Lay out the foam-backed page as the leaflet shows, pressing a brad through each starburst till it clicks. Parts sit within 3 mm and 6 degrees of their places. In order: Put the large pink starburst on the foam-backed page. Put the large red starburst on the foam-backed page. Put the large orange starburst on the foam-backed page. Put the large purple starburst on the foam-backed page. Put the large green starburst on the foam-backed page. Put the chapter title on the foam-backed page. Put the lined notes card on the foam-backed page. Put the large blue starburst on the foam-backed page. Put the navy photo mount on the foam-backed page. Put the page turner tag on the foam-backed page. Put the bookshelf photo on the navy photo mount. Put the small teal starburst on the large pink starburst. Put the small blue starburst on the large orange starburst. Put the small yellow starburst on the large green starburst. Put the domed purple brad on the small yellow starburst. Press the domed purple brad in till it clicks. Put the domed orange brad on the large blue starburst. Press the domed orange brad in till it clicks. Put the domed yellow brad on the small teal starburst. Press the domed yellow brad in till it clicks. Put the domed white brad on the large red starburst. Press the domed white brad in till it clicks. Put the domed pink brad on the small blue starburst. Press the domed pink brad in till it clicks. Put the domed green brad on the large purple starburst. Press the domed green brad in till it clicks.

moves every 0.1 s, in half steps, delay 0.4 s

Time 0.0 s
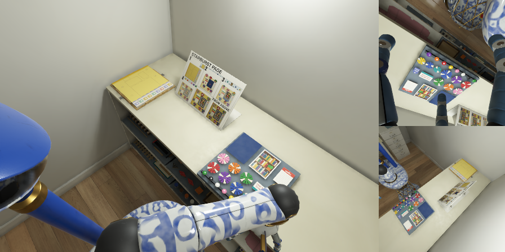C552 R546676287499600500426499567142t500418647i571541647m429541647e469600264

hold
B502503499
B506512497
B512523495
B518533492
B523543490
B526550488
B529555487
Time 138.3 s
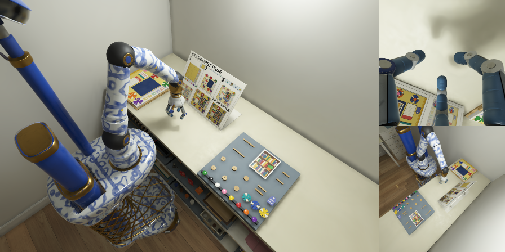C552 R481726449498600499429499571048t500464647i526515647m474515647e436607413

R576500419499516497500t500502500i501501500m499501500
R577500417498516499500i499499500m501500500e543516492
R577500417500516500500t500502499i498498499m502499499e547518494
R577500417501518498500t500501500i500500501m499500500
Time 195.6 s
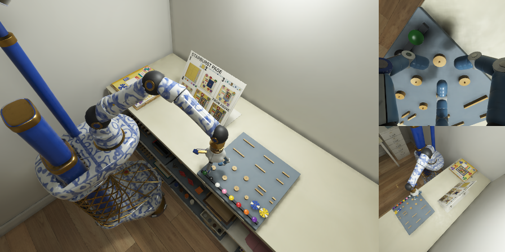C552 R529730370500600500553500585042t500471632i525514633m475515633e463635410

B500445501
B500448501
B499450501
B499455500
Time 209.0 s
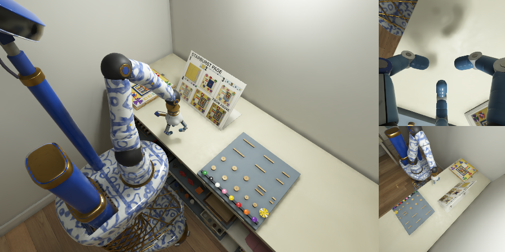C552 R477730425499600501566500575042t500471632i525514632m475514633e437605392

R573500411498474499500e543504492
R570500413498474499500
R571500411498474499500
R574500412498474499500
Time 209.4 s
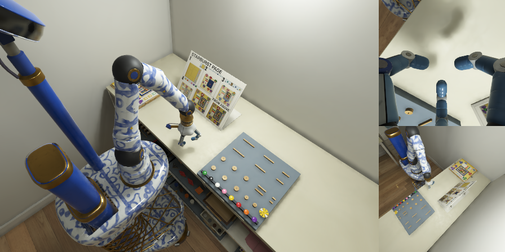C552 R496730406499600501548499588042t500471632i525514632m475514633e448604388

R574502414498474499500
R575502417499474497500
R577500417499474497500
R576500419498474499500e560524486
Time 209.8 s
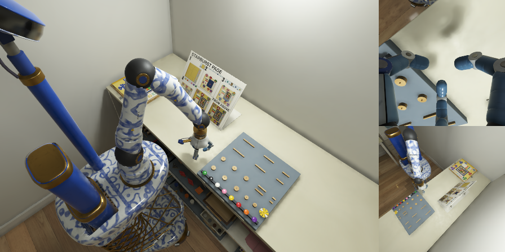C552 R511730388499600501530499595042t500471632i525514632m475514633e458605386

R578500420498474499500e561528484
R579500418498474499500e562530476
R579500418501474498500e561532467
R579502418501474498500
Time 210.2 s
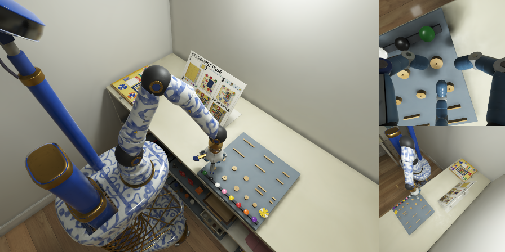C552 R527730370499600501511499599042t500471632i525514632m475514633e470609381

R579502418499474497500
R576500419499474497500
R576500419501474498500
R579500418501474498500
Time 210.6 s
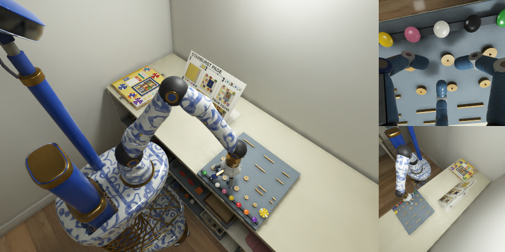C552 R543730352499600501491499600042t500471632i525514632m475514633e484615376

R579500418499474497500e552556451
R574500425499476497500
R566500435501478498500
R551500448501484498500
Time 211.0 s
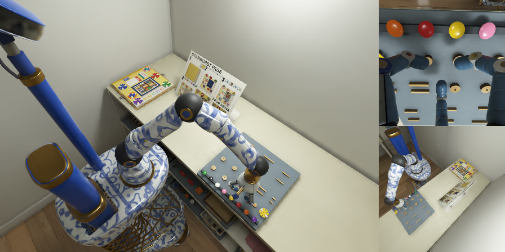C552 R559730335499600500472499596042t500471632i525514632m475514633e496624366

R535500462499490496500
R519500483499494496500
hold
R502500501
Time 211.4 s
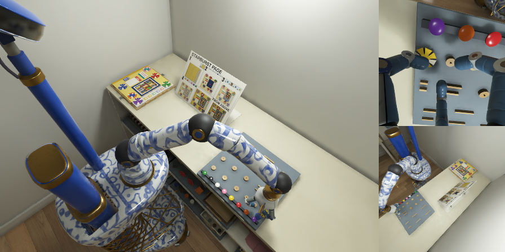C552 R572730321498600500458499591042t500471632i525514632m475514633e507636355

hold
R500502500
R502512501
R502524501499500502500
R502528501
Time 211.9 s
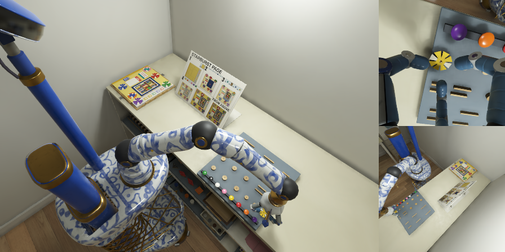C552 R577730316500600500453500588042t500471632i525514632m475514633e509641351

R502522501
R500512500
hold
hold
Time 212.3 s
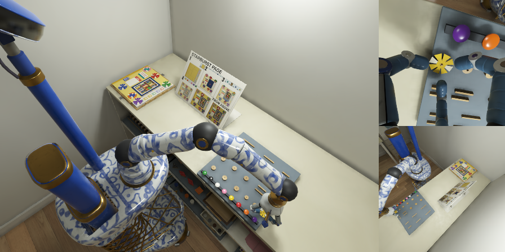C552 R578734316499600500453500588042t500471632i525514632m475514633e510642351

Rt500504500i498499500m503499500
Rt500506500i493496500m505498500
Ri494497500
Rt500504500m504498500
Rt500499500i499499500m501499500
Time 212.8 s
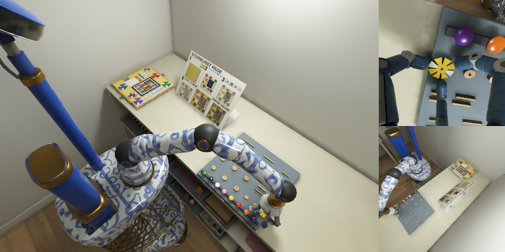C552 R578736316499600500453500588042t500471632i525514632m475514633e511644350

Rt500499499i498498498m502498498
hold
Rm502499499
hold
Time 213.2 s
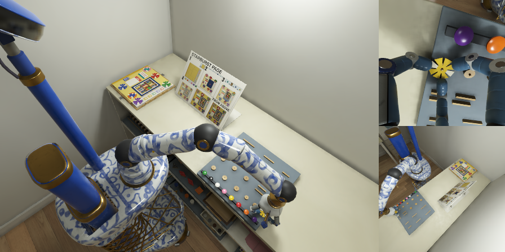C552 R578736316499600500453500588034t500475633i521513633m478513633e510644350

hold
R500494500
R500488500
R500482500
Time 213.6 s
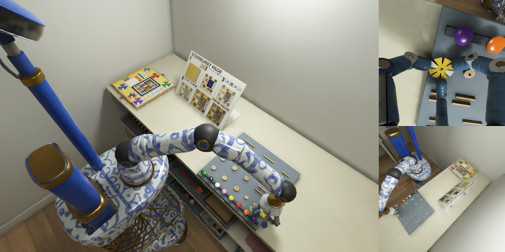C552 R578736316499600500453500588034t500474632i521512632m479512632e511644350

R500478500
R500476500t500501500
R500478500
R500486500
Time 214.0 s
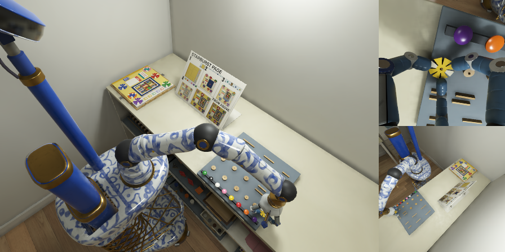C552 R578735316499600500453500588034t500474632i521512632m479512633e510643350

hold
R500500500
hold
hold
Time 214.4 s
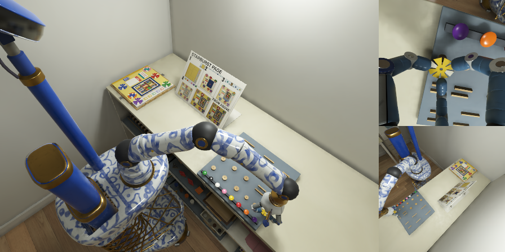C552 R578730316500600500453500588034t500474632i521511632m479512633e509641351

B500506500
B500517500
Ri498500500 B500529500
B500539500
B500548500
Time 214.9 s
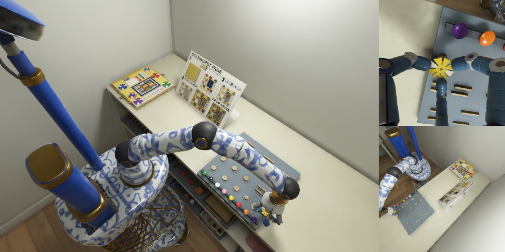C552 R578730316499600500453500588034t500474632i521512632m479512633e509641351

B501553500
Ri498499499 B501557500
B500556500
B500553500
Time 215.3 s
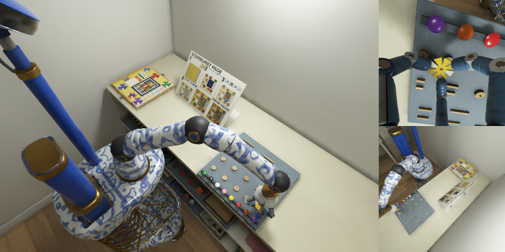C552 R572730322499600500453500588034t500474632i521512632m479512633e501641359

B500548499
B501540500
B500529500
B500517500
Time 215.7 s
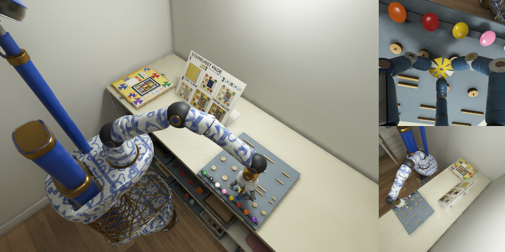C552 R554730341499600500453500588034t500474632i521512633m479512633e486641375

hold
hold
hold
hold
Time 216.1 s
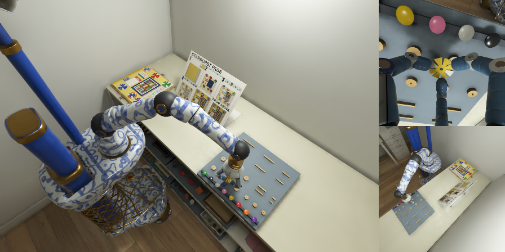C552 R543730353500600500453500588034t500474632i521512633m479512633e474641388

hold
hold
R491498518500502500500
R479496539
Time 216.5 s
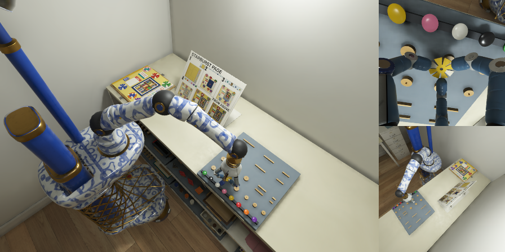C552 R542730355499600500453500588034t500474632i521512633m479512633e473641389

R468494565500504500500
R459492583500508500500
R453490596500508500500
R450490603499508502500
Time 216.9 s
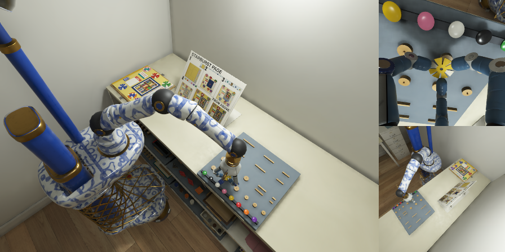C552 R541730357499600500454500589034t500474632i521512633m479512633e473640390

R450490603499508502500e459460562
R450490603501508503500e457464559
R450490603502508501500
R450492603500508500500
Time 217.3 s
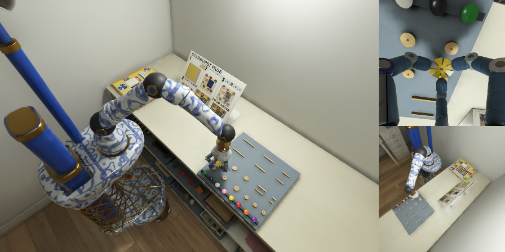C552 R532728375500600500458501591034t500474632i521512633m479512633e466630400

R451492601499508502500
R451490601501508503500
R451490601501510503500
R451492601502510501500
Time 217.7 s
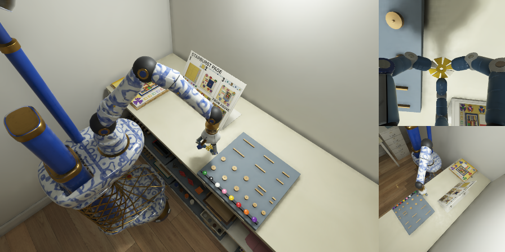C552 R523727394500600500463500593034t500474632i521512633m479512633e456621412

R452492604500508500500e455488541
R451492601499508502500e458490540
R451492599501508503500e460492534
R451492601502508501500m501500499
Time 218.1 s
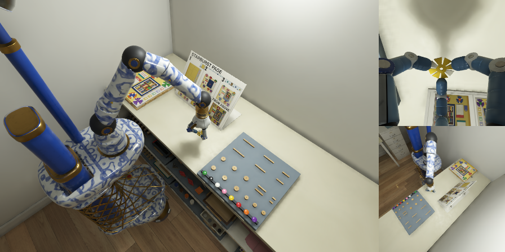C552 R511725418500600500471500596034t500474632i521512633m479512633e446616421

R452490604500508500500
R452490602500508500500
R453492600502508501500
R451492599502508501500
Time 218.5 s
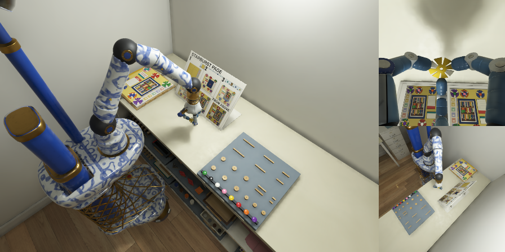C552 R500723440500600500477500597034t500474632i521512633m479512633e437613429

R451492601502508501500
R451492601502508501500
R452492602502508501500e470516540
R451492601500508500500
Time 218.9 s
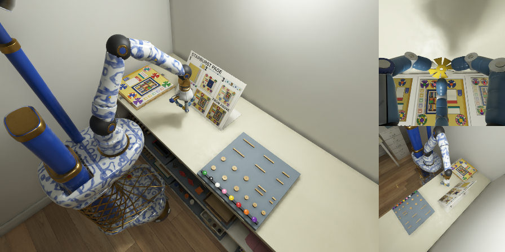C552 R490721461500600499483501598034t500474632i521512633m479512632e429613435

R451492601500508500500
R452494602502508501500
R452498602502510501500
R452502602502510501500
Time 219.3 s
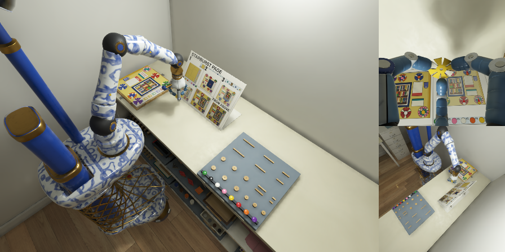C552 R479720483500600500489500599034t500474632i521512633m479512632e423615443

R451512601502508501500
R453522600502508501500
R460538586503506499500e486554550
R466548571503506499500m501499500e487552546
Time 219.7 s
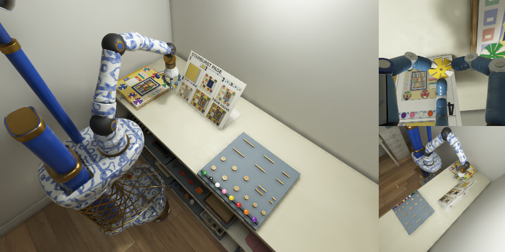C552 R469719505500600499495501600034t500474632i521512633m479512632e418620452

R475544551e494544534
R485532535502502501500e496532522
R494516517e498516510
R498504506
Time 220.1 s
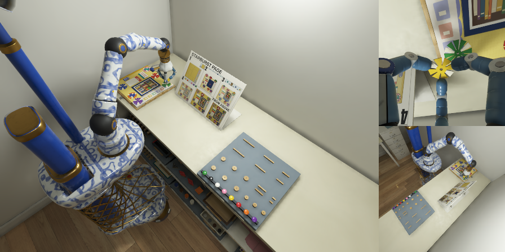C552 R460723522500600499500501600034t500474632i521512633m479512632e415631462

hold
hold
R503514499502502501500
R504526499
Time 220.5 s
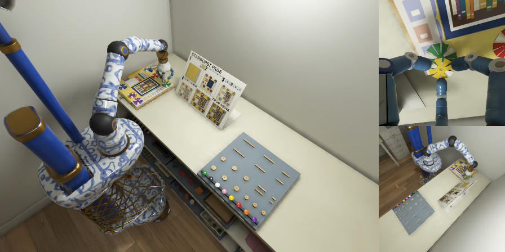C552 R456730531500600499502501600033t500474632i521512633m479512633e414638468

R504532499
R503528499
R501522498
R498518499
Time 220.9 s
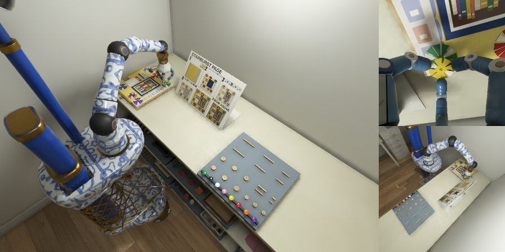C552 R456732531500600500503500600033t500474632i521512633m479512633e414638468

hold
Ri499499499
Rm501500500
Rt500499500i501500500m499500500
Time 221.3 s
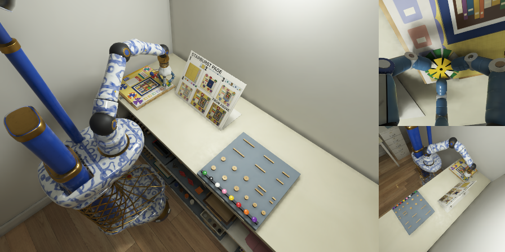C552 R457738531499600500503500600033t500474632i521512633m479512633e415641470

Rt500498500i501501500m499501500
Rt500497500i502502500m498501500
Rt500498500i502502500m498501500
Ri503501500m498501500
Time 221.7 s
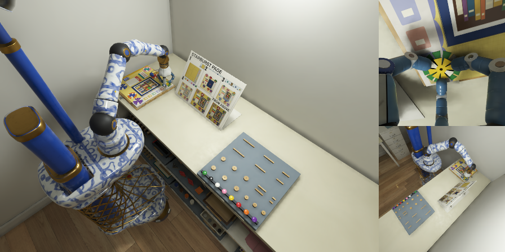C552 R457738531499600500503500600033t500474632i521512632m479512633e415641470

Ri502501500
Rm499501500
hold
hold
R501496498
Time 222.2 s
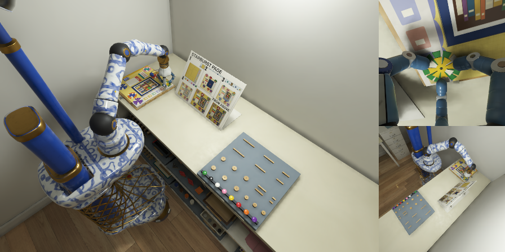C552 R457738531499600500503500600039t500472632i523513633m476513633e415641470

R502490501
R502482501
R501476498
R499468485
R497464467500502500500t500503500i498499500m502499500
R497474433500506500500t500502500i498499499m503499499
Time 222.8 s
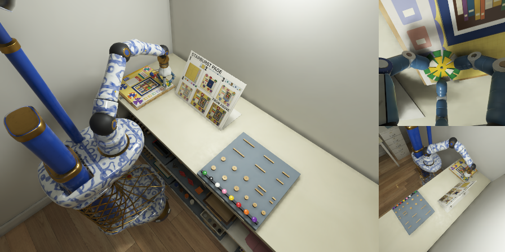C552 R457738531499600500503500600041t500472632i524514633m476514633e415641470

R499488402498510499500t500502500i498499500m502499500
R505494387498512499500i498499499m502499499
R512496385498512499500
R516498385497512501500e499452451
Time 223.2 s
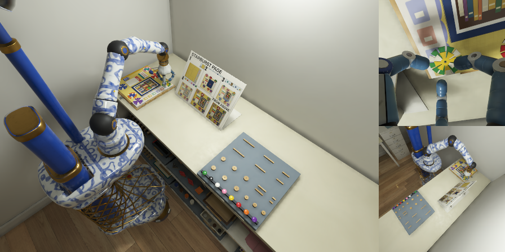C552 R457732528500600501504499600040t500472632i524514633m476514633e414636466

R520498386497512501500i500500501m500500501e502460452
R524498385497514501500e507464451
R530496388498514499500e513468454
R535496387498514499500e516472455
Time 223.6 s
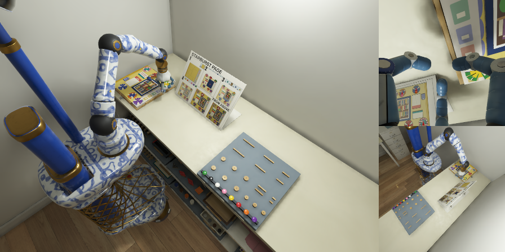C552 R458730506500600501512499599035t500474632i522513632m478513632e412622455

R538498390497514501500
R541498392497514501500
R544498395498514499500
R548498396498514499500
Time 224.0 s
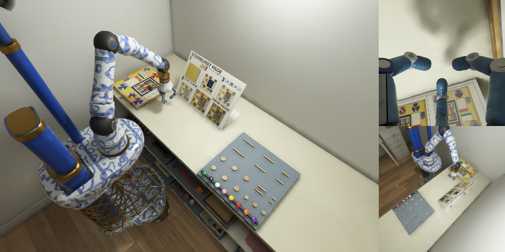C552 R463730482500600501521499598035t500474632i522513633m478513633e414614445

R552498398498514499500
R554498398497514501500
R556498399498516499500e535504485
R558498400498516499500
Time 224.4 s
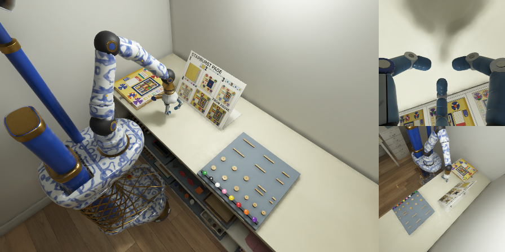C552 R471729459500600501531499595035t500474632i522513633m478513633e419609435

R559500400498514499500
R559500400498514499500
R559498402498514499500
R559498402498516499500
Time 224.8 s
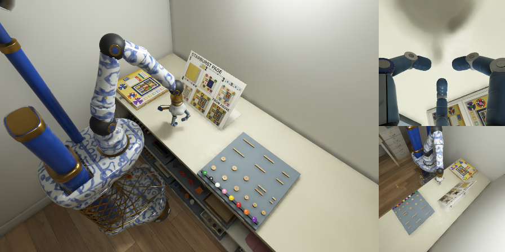C552 R483729437500600501541499591035t500474632i522513633m478513633e426609429

R559498400498516499500
R557500402498514499500e552526479
R553500400498514499500e552528474
R551498395499514497500e553528466
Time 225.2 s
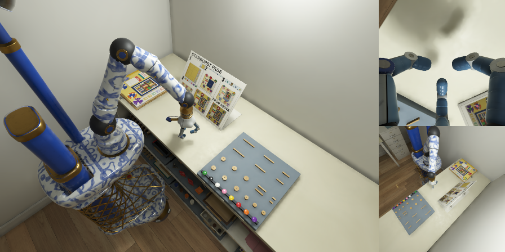C552 R495729416500600501550500587035t500474632i522513633m478513633e436611425

R549498394501514498500e550528461
R545498393501514498500
R543500394498516499500
R539500399498514499500
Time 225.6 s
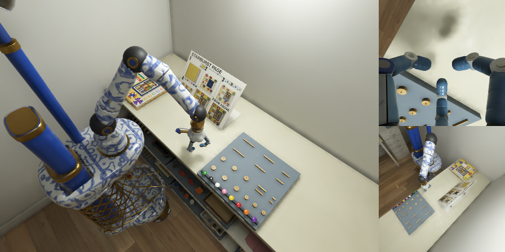C552 R507729395499600500559501581035t500474632i522513633m478513633e448617419

R536500411499512497500
R527498431499510497500
R518498451
R509500476
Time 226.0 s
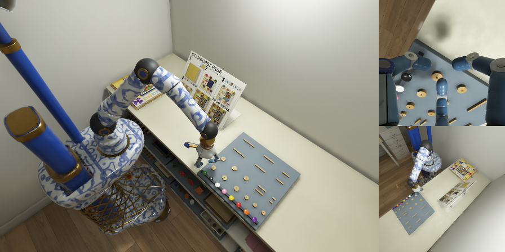C552 R517728373499600500567500574035t500474632i522513633m478513633e459623410

R503500492501502498500
hold
hold
hold
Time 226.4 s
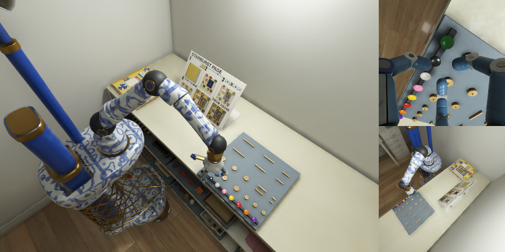C552 R523728357500600500572500569035t500474632i522513633m478513633e465629401

B500496500
B500488500
B500479500
B500470500
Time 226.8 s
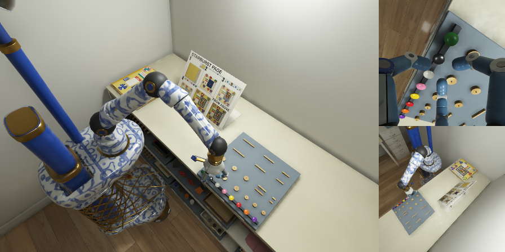C552 R524728356500600500573500568035t500474632i522513633m478513633e466629401

B500463500
B499457500
B499452500
B500449500
